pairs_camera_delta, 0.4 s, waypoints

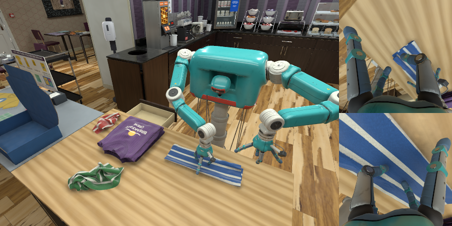R 186 268 986, 3 83 55, -88 -23 41, 43, tips 0 -28 123, 94 0 111, 0 28 124, -92 0 112. L 404 205 819, 2 83 55, -34 53 -78, 33, tips 0 23 123, 91 0 113, 0 -23 123, -96 0 108. Base. Camera 1590, -2 -83 -55

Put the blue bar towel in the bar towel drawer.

R: position x=+0 y=+5 z=+4 grip=+1 index index_x=+3 index_y=+0 index_z=-3 middle middle_x=+0 middle_y=+0 middle_z=+0 ring ring_x=-4 ring_y=+0 ring_z=-4 | L: grip=-1 thumb thumb_x=+0 thumb_y=+0 thumb_z=+0 index index_x=+4 index_y=+0 index_z=-3 middle middle_x=+0 middle_y=+0 middle_z=+0 ring ring_x=+0 ring_y=+0 ring_z=+0 | base forward=+0 left=+0 turn_left=+0.0
